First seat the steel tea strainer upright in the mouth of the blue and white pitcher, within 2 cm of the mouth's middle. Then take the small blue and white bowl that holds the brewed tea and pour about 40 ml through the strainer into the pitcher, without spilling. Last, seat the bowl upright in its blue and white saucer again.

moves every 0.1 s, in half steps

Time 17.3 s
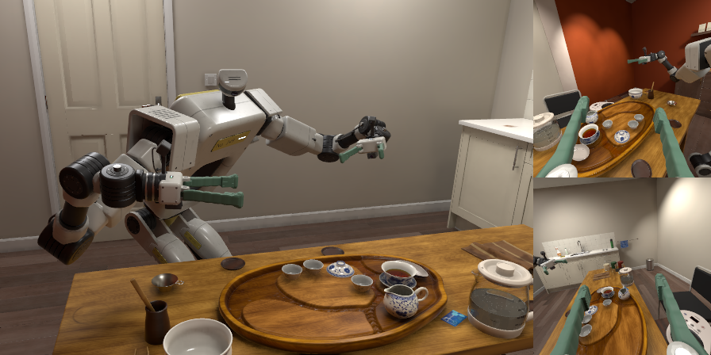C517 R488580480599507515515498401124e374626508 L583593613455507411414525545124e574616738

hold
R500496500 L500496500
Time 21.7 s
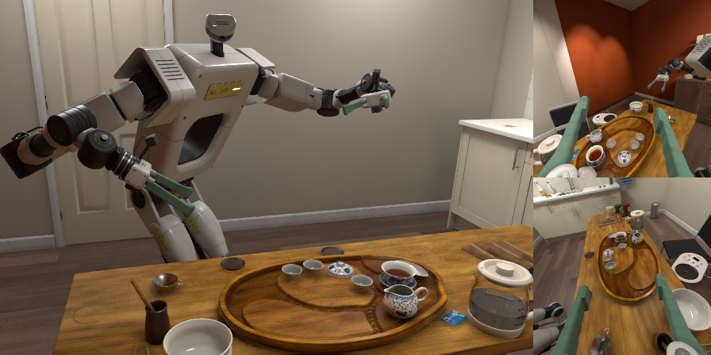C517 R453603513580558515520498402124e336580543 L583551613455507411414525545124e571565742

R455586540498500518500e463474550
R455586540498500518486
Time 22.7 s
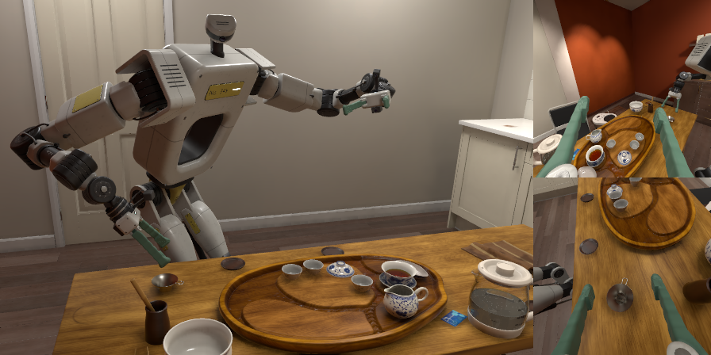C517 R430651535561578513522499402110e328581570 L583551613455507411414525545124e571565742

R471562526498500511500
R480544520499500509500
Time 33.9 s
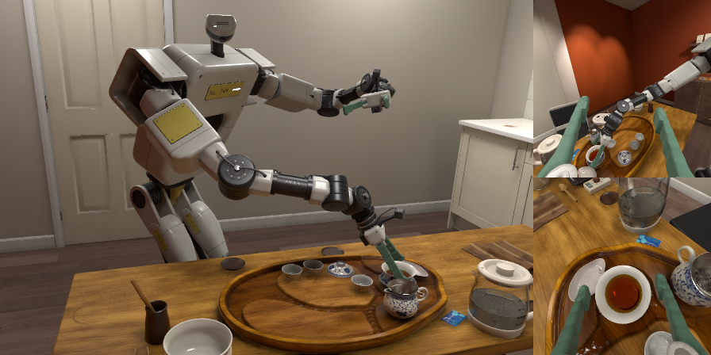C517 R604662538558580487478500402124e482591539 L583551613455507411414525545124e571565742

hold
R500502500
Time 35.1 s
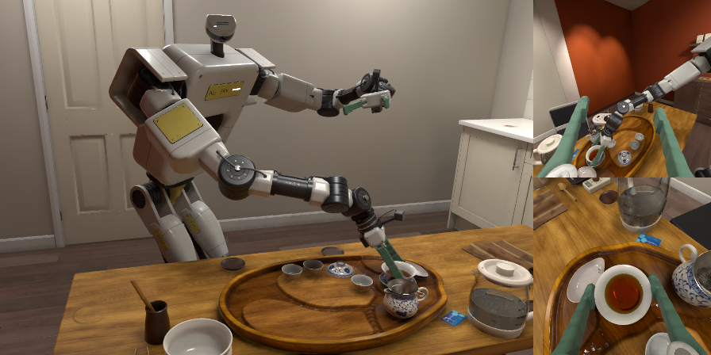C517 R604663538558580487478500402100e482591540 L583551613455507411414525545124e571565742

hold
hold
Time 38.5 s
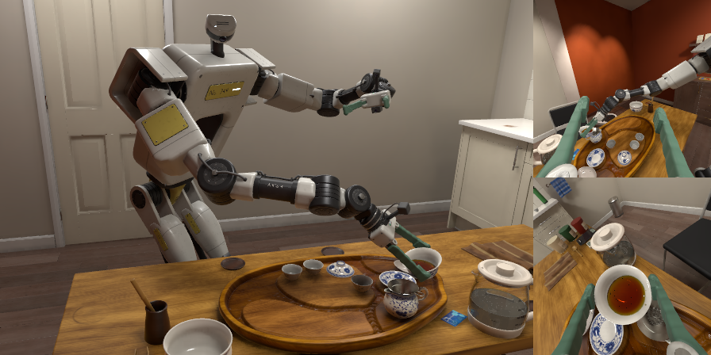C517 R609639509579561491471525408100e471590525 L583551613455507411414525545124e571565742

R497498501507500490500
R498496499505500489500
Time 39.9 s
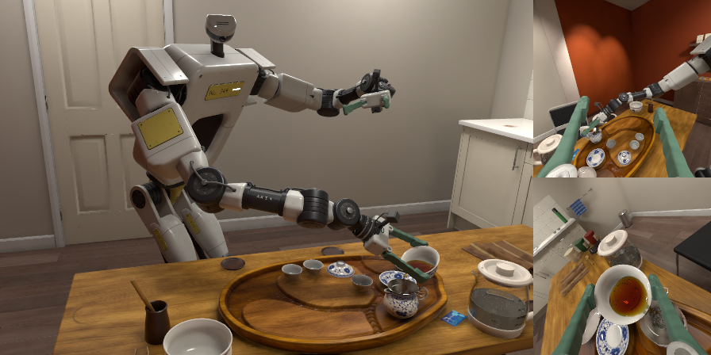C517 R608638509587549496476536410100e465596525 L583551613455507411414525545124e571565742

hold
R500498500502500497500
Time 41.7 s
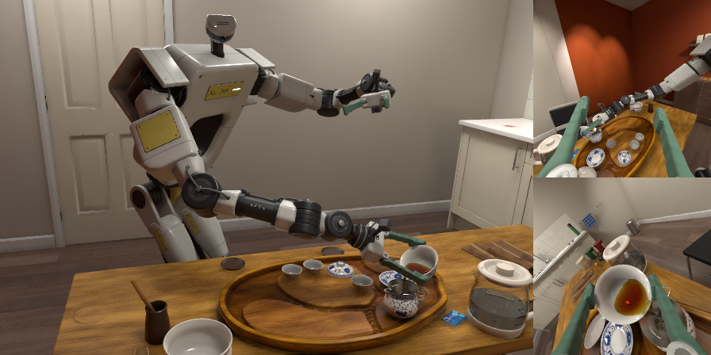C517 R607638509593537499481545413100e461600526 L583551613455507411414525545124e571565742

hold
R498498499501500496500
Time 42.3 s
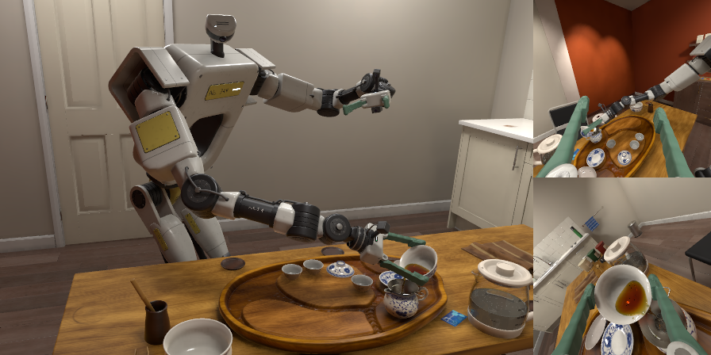C517 R607638509594534499482546413100e460601527 L583551613455507411414525545124e571565742

hold
hold
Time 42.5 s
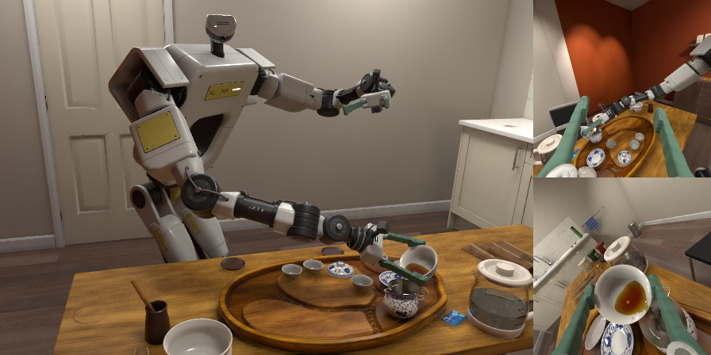C517 R607638509594534499482546413100e460601527 L583551613455507411414525545124e571565742

hold
hold
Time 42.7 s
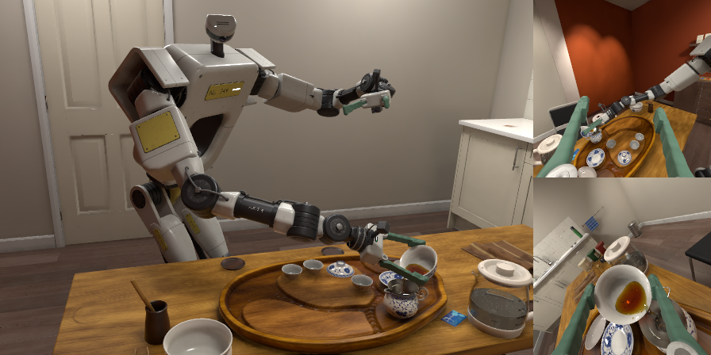C517 R607638509594534499482546413100e460601527 L583551613455507411414525545124e571565742

R502500501498500506500
R502500501494500513500
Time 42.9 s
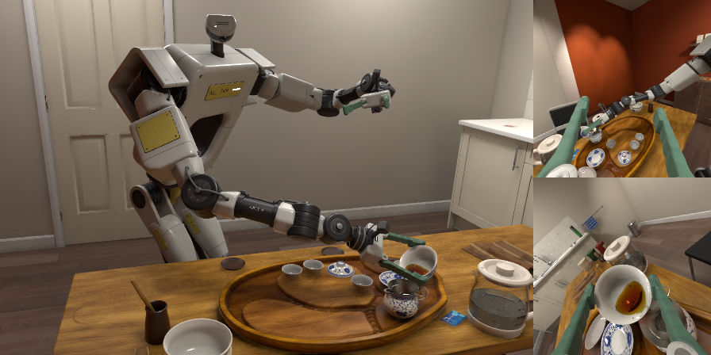C517 R607638509593536499482545413100e461601526 L583551613455507411414525545124e571565742

R504498501491500518500
R503500502490500522500
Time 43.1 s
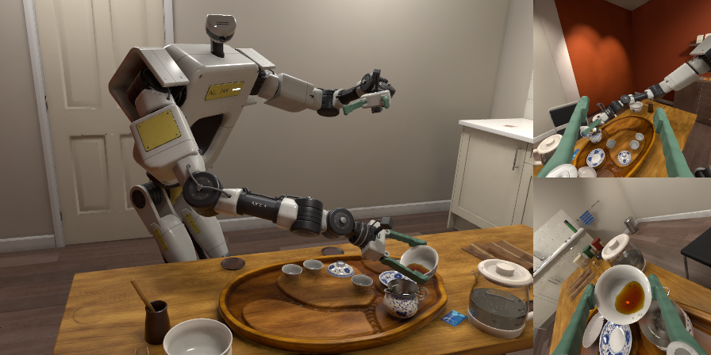C517 R608638509591542498479541411100e463599525 L583551613455507411414525545124e571565742

R503500502489500524500
R502502501487500523500e528476501
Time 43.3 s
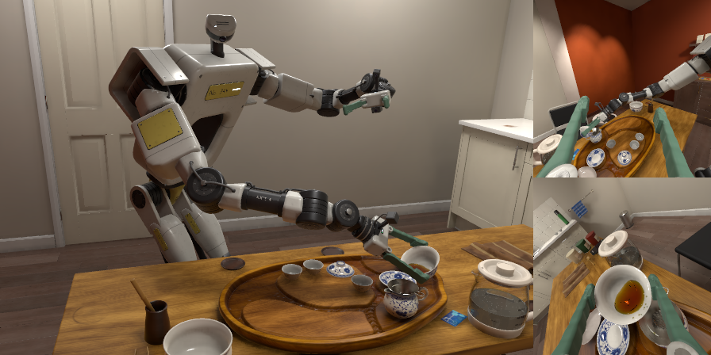C517 R608638509587549496476535410100e465596525 L583551613455507411414525545124e571565742

R502502501489500521500
R502500501490500520500
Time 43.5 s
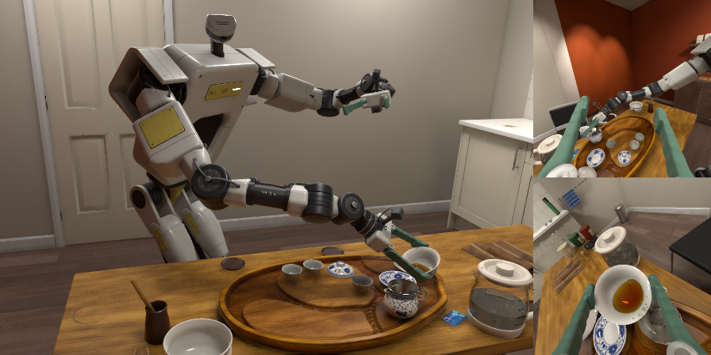C517 R608639510583556494473529408100e468593525 L583551613455507411414525545124e571565742

R500500500492500516500
R500500500494500513500
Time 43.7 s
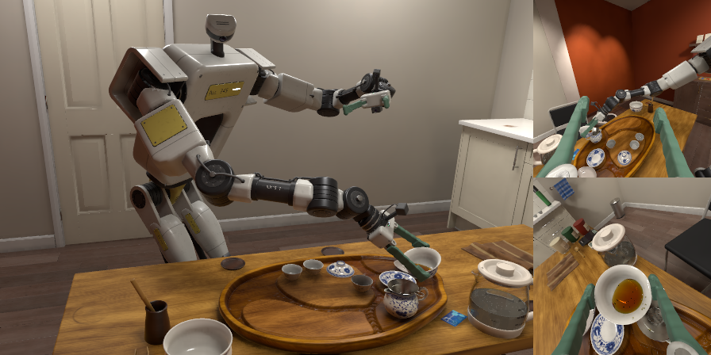C517 R608639509579561492471524407100e471591525 L583551613455507411414525545124e571565742

hold
hold
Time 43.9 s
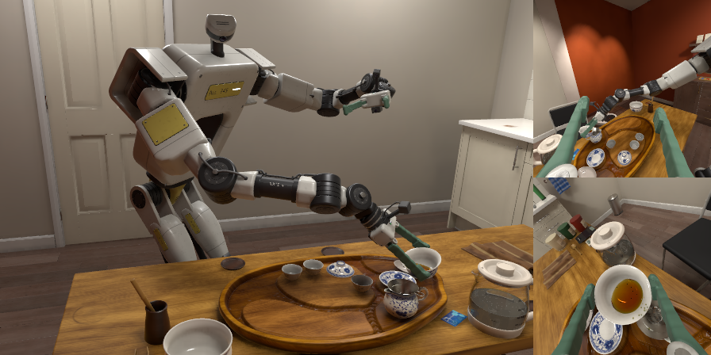C517 R609639510577563491471522407100e472589525 L583551613455507411414525545124e571565742

hold
hold
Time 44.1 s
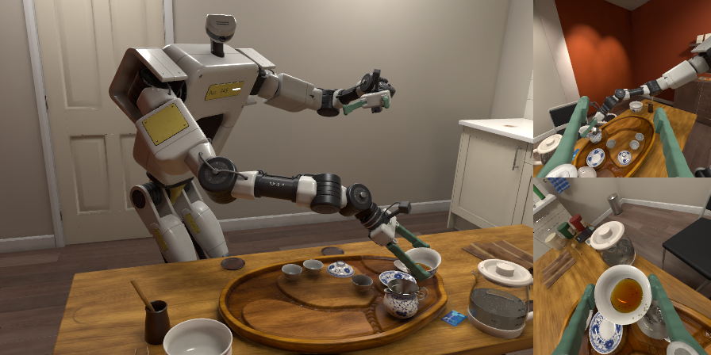C517 R609639510577563491471522407100e472589526 L583551613455507411414525545124e571565742

hold
hold
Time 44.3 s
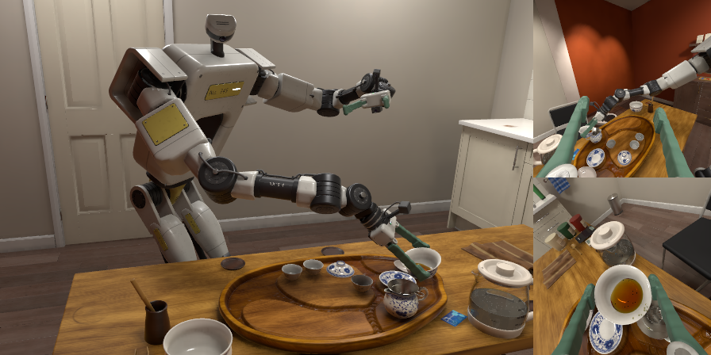C517 R608639510577563491471522407100e472589526 L583551613455507411414525545124e571565742

hold
hold
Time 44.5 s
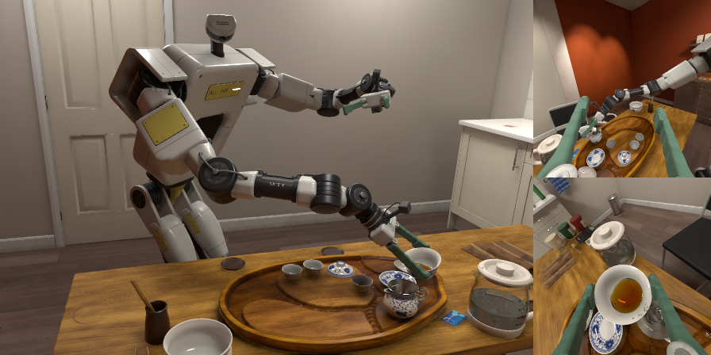C517 R608639510577563491471523407100e472589526 L583551613455507411414525545124e571565742

hold
hold
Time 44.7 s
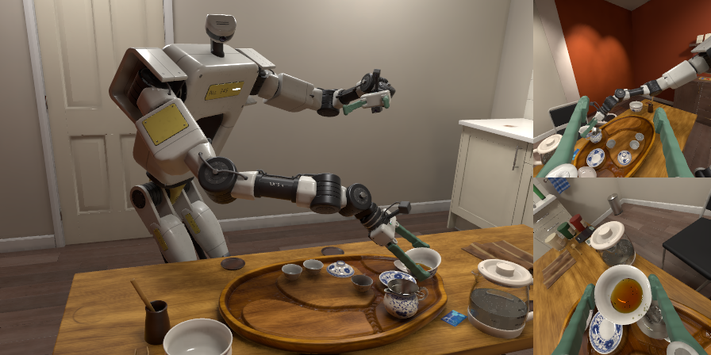C517 R608639510577563491471523407100e472589526 L583551613455507411414525545124e571565742

hold
R496502517497498505500
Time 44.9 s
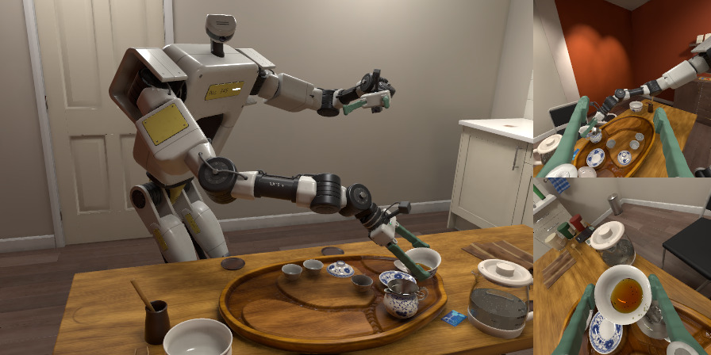C517 R608639510577563491471523407100e472589525 L583551613455507411414525545124e571565742

R494502534493496510500
R494502553491496513500
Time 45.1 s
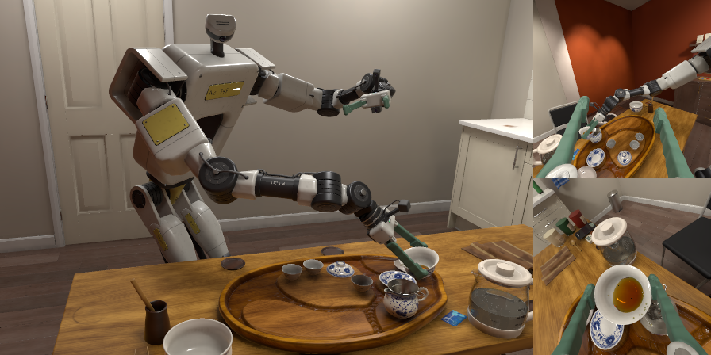C517 R608639513575565491471519406100e473589526 L583551613455507411414525545124e571565742

R491504566491494518500
R488508581489492521500
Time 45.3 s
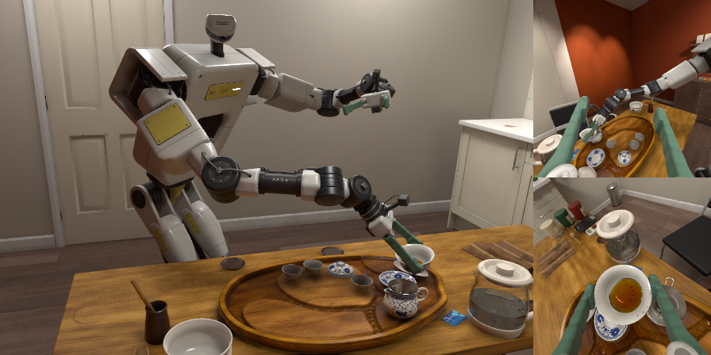C517 R607640520571570489472514405100e474589528 L583551613455507411414525545124e571565742

R487514587486490525500
R488534578487492523500
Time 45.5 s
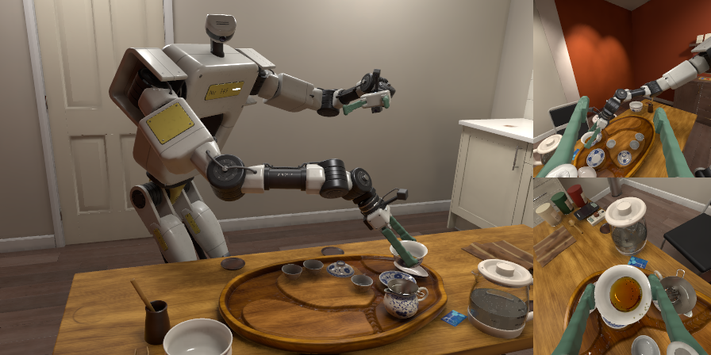C517 R606641527567574489474509404100e478589531 L583551613455507411414525545124e571565742

R491552561491494518500
R494566534495496511500
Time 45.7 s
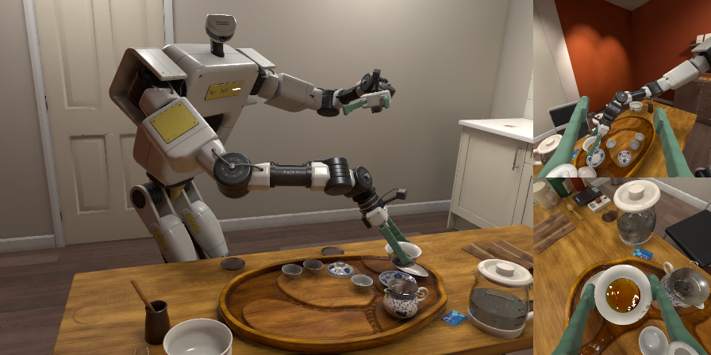C517 R604647537560579487477501403100e481589535 L583551613455507411414525545124e571565742

R497566512
R499556502
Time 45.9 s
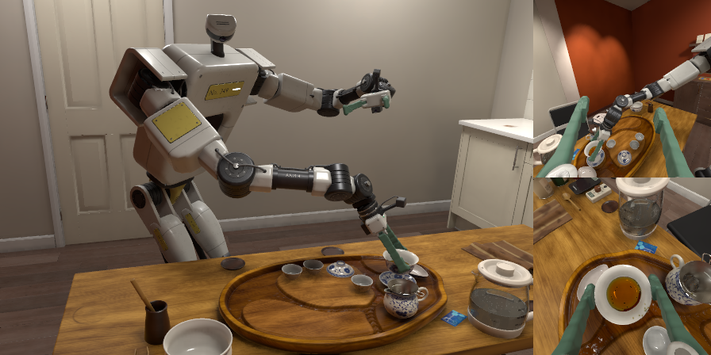C517 R604655538558580486477500403100e482589537 L583551613455507411414525545124e571565742

R500542500
R500530500
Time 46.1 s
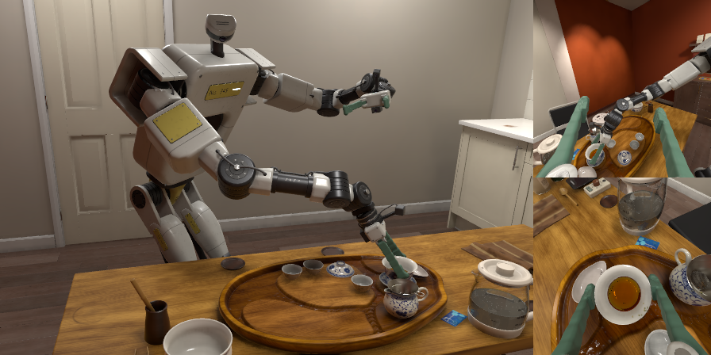C517 R604660538558580487477500403100e482590539 L583551613455507411414525545124e571565742

R500524500
R500514500
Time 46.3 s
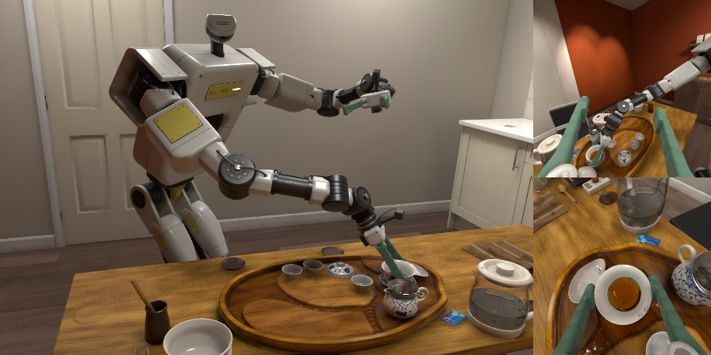C517 R604662538558580487477500403100e482591539 L583551613455507411414525545124e571565743

hold
hold
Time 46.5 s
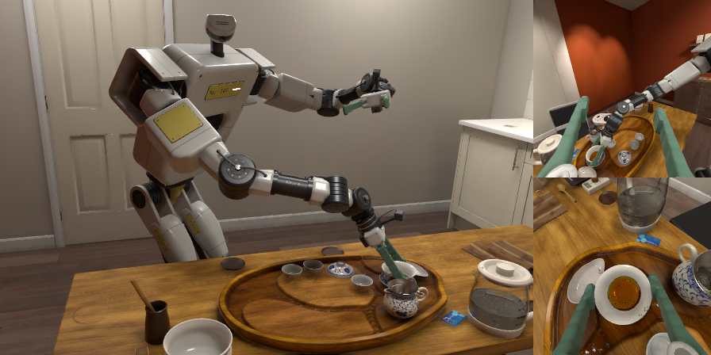C517 R604663538559580486477500403100e482591540 L582551613455507411414525545124e571565742

R498504499500498500524
R498500499
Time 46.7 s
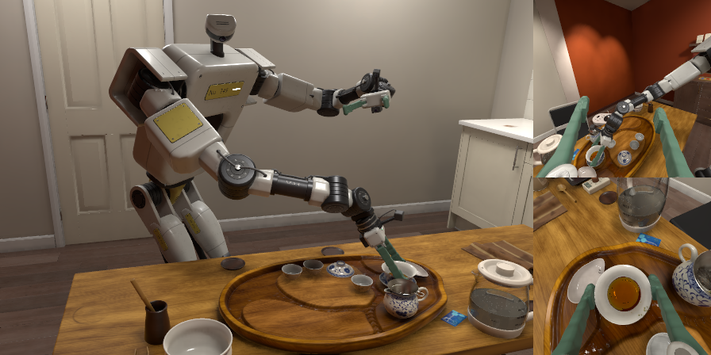C517 R604663538559580487478500402100e482591539 L582551613455507411414525545124e571565742

R493482500e488508492
R489456502
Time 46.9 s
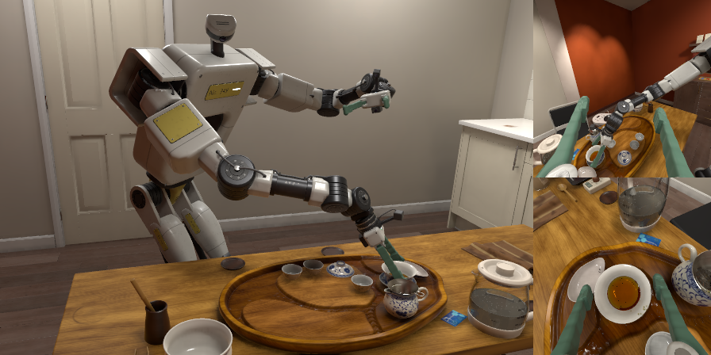C517 R604661538559580487478500402122e481592539 L583551613455507411414525545124e571565742

R478436505
R468418508
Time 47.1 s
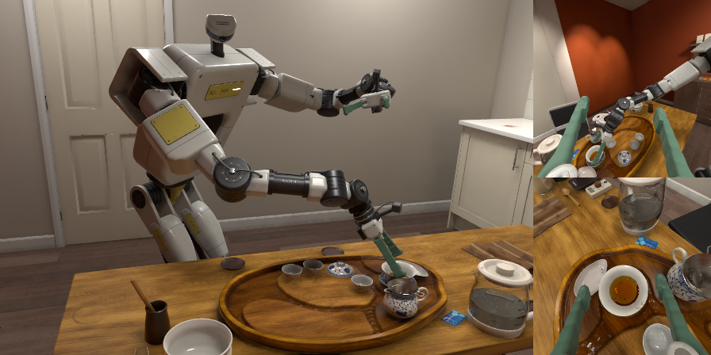C517 R601654539559580487478500402124e478592536 L583551613455507411414525545124e571565742

R457416510
R453420510
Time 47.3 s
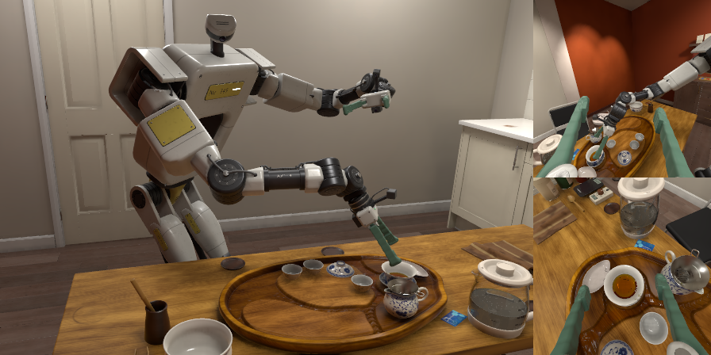C517 R597645540559579487478500402124e475593533 L583551613455507411414525545124e571565742

R460436507
R471454505
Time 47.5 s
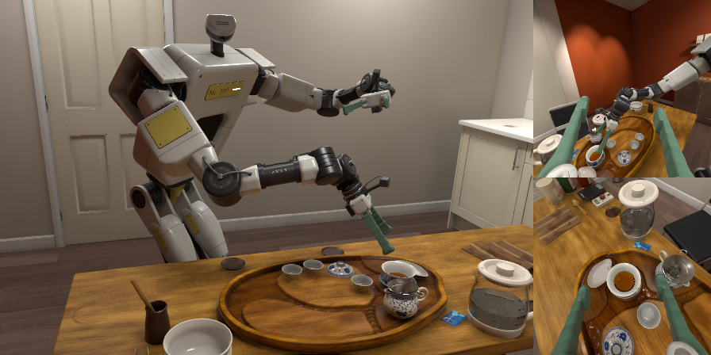C517 R592638541559579487478500402124e473594531 L582551613455507411414525545124e571565742

R485476505e500506507
R496492502
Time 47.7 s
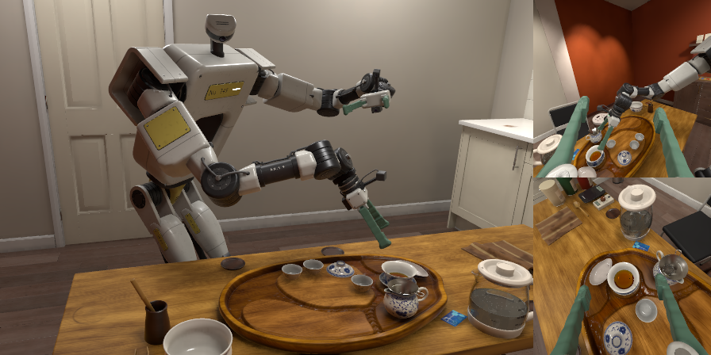C517 R590634541559579487478500402124e473595532 L582551613455507411414525545124e571565742

hold
hold
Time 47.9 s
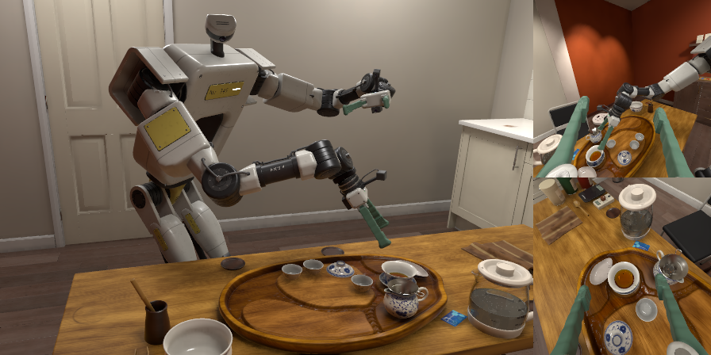C517 R590634541559580487478500402124e473595532 L583551613455507411414525545124e571565742

hold
hold
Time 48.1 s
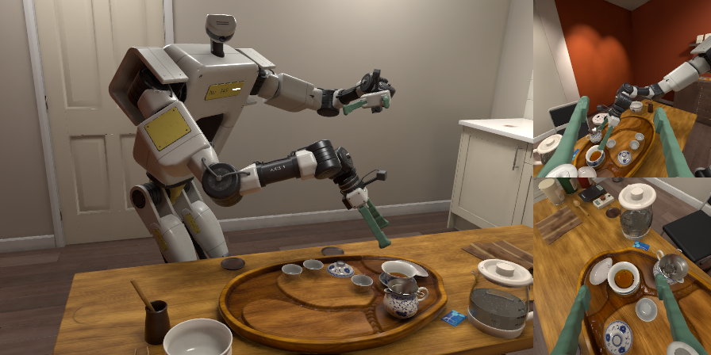C517 R590634541559580487478500402124e473595532 L583551613455507411414525545124e571565742

hold
hold
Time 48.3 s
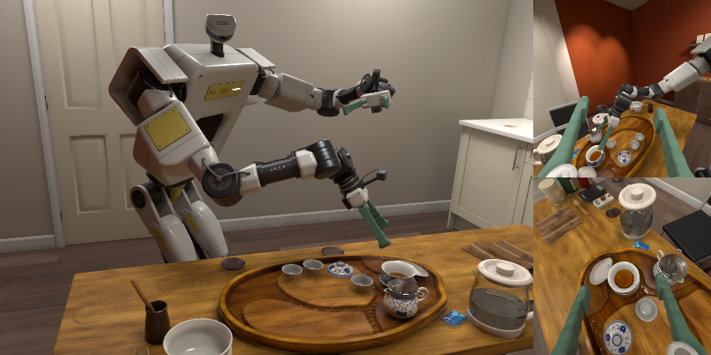C517 R590634541559580487478500402124e473595532 L583551613455507411414525545124e571565742

hold
hold
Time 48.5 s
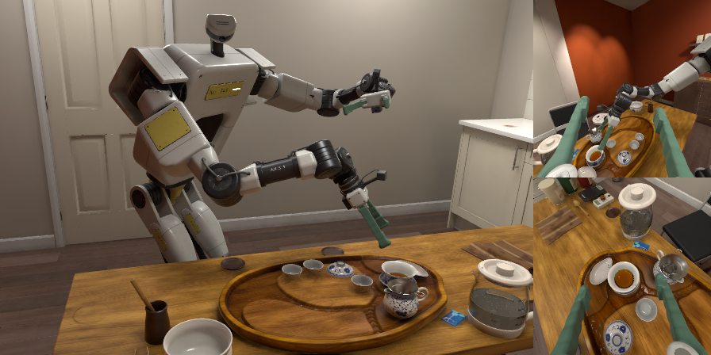C517 R590634541559580487478500402124e474595532 L583551613455507411414525545124e571565742

hold
hold
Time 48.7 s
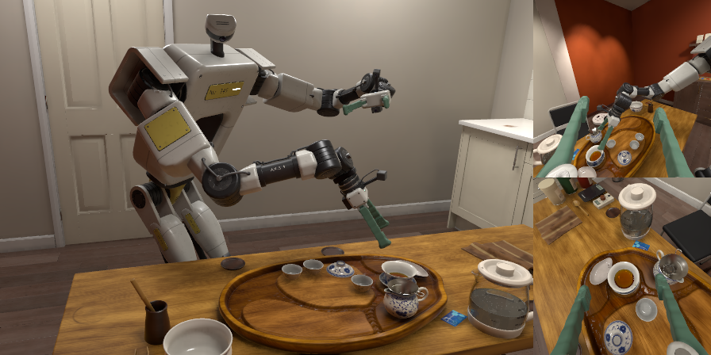C517 R590634541559580487478500402124e474595532 L583551613455507411414525545124e571565742

hold
hold
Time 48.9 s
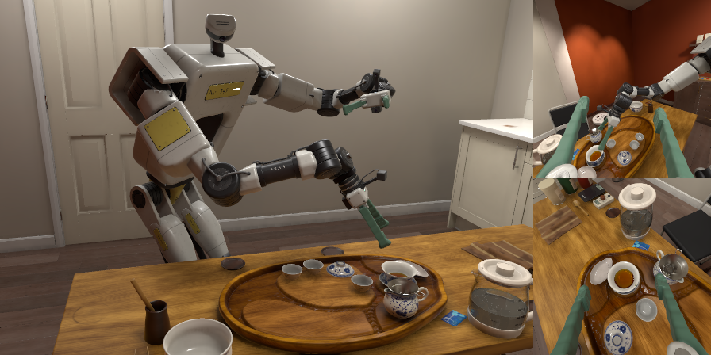C517 R590634541559580487478500402124e474595532 L583551613455507411414525545124e571565742

hold
hold
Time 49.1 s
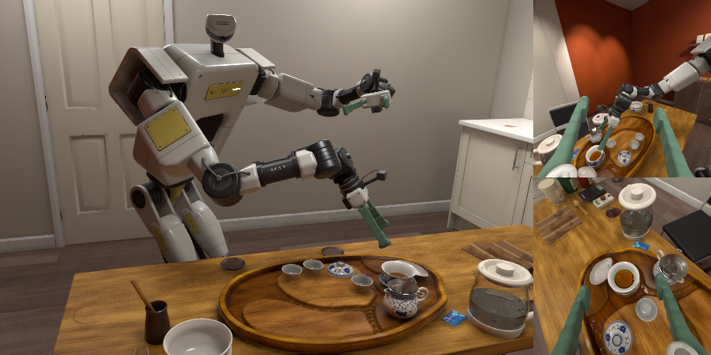C517 R590634541559580487478500402124e474595532 L583551613455507411414525545124e571565742

done
